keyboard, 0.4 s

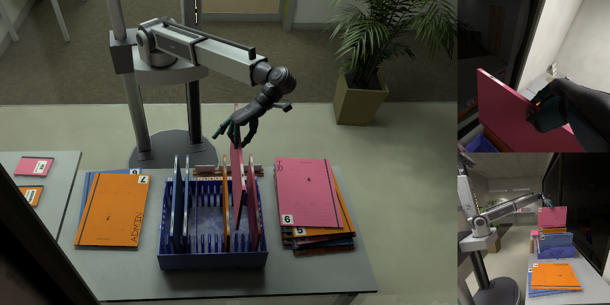R 67 849 762, -8 92 -38, -95 -19 -25, 3, tips 20 46 119, 23 67 123, 3 62 124, -16 128 106, -31 99 99. Base. Camera 1359, 2 76 65, 100 -3 0

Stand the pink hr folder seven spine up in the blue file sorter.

> a5 f54 w8 k1 l1 x3
